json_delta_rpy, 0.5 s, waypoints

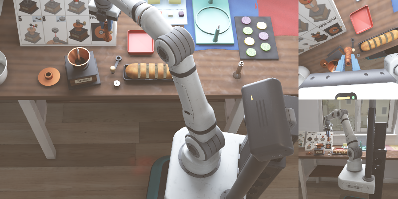R 492 -373 235, 0 1 -100, -99 16 0, 18. Base. Camera 185 652 1533, 6 -49 -87, -99 -16 2

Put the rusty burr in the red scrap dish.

{"arm": {"position": {"x": -119.5, "y": -107.5, "z": -101.2}, "rotation": {"roll": -0.1, "pitch": 0.1, "yaw": 0.2}, "grip": 0.00}}
